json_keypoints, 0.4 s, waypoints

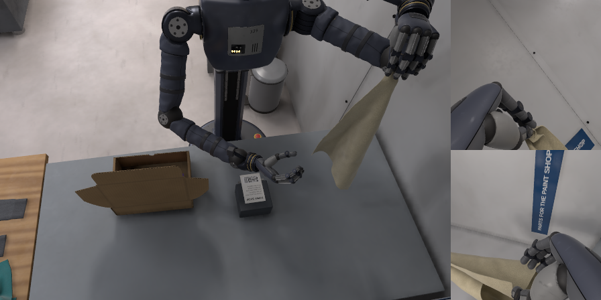R 554 91 297, -4 82 57, 100 5 0, 36, tips 15 22 124, 21 72 125, 4 72 125, -13 73 122, -28 75 109. L 560 214 692, 68 -35 -64, -57 30 -77, 0, tips 10 -41 124, 21 -45 124, 5 -53 125, -12 -47 122, -28 -49 109. Base. Camera 986 -214 1196, -49 9 -87, 14 99 3
{"right": {"points": [558.7, -7.2, 228.7, 526.4, 89.9, 297.2, 581.9, 92.5, 297.2], "thumb": [14.8, 21.5, 124.2], "index": [20.9, 72.1, 124.9], "middle": [3.8, 72.2, 125.0], "ring": [-12.8, 72.8, 122.0], "little": [-28.0, 74.6, 108.9]}, "left": {"points": [478.4, 256.5, 769.0, 554.2, 216.9, 684.1, 565.5, 210.9, 699.4], "thumb": [10.4, -40.5, 123.6], "index": [20.6, -45.5, 123.9], "middle": [4.6, -52.5, 125.4], "ring": [-12.3, -47.1, 121.8], "little": [-28.0, -49.0, 109.1]}, "base": [0.0, 0.0, 0.000]}

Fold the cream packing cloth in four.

{"right": {"points": [559.7, 17.2, 241.4, 522.4, 112.5, 309.9, 577.9, 117.9, 309.9], "thumb": [14.9, 21.3, 124.3], "little": [-27.9, 74.7, 108.9]}, "left": {"points": [478.1, 256.9, 769.2, 554.0, 217.3, 684.4, 565.3, 211.3, 699.7], "thumb": [19.2, -72.5, 107.2], "index": [18.1, -29.0, 115.6], "middle": [4.9, -42.5, 120.4], "ring": [-12.3, -47.8, 121.8], "little": [-27.9, -49.0, 109.1]}}
